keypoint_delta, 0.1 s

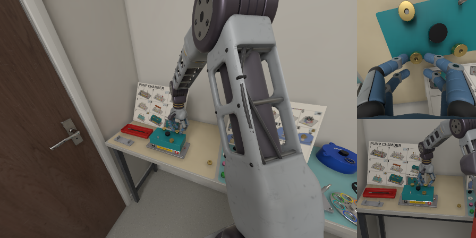R 1 441 568, 0 100 0, -86 0 51, 30, tips 18 -23 147, 18 23 146, -18 22 147, -18 -23 147. Base. Head -18 33. Camera 541, 0 54 84, 100 0 0

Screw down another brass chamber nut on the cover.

R491500503499500525501500475t500505500i500496500m500495500r500505500 B500500500 E501500
